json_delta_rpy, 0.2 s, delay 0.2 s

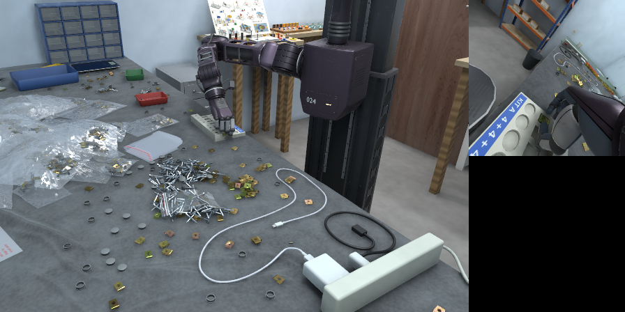R 336 -208 12, 0 0 -100, 38 92 0, 9, tips 14 24 90, 15 54 92, 5 37 61, -8 34 53, -18 33 48. Base. Camera 1184 550 512, -68 -58 -45, -65 76 1

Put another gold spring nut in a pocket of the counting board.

{"arm": {"position": {"x": 10.9, "y": 2.5, "z": 15.1}}}
